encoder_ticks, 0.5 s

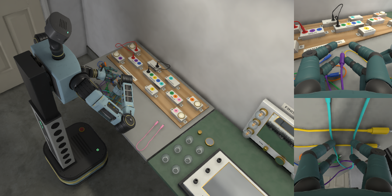R joints 25 52 -48 125 -108 85 32, 321 -125 29, -16 34 -93, -91 -41 0, 29, tips 19 -23 131, 19 23 131, -19 23 131, -19 -23 131. L joints -10 17 -55 129 -42 -52 134, 395 -31 104, 87 -35 -34, -37 -93 0, 22, tips 19 19 131, 19 -19 131, -19 -13 129, -19 10 129. Torso joints 688. Base. Camera -333 -1087 1500, 44 44 -79, 77 -64 7
2335,2641,1500,3467,816,3012,2415,29,19,-23,131,19,23,131,-19,23,131,-19,-23,131,1933,2243,1426,3512,1570,1457,3571,22,19,19,131,19,-19,131,-19,-13,129,-19,10,129,688,0,0,2048

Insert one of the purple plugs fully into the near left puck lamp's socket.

2329,2638,1494,3458,806,3003,2409,30,19,-23,131,19,22,131,-19,22,131,-19,-22,131,1933,2243,1426,3512,1570,1456,3571,22,19,19,131,19,-19,131,-19,4,121,-19,-6,121,688,0,0,2048
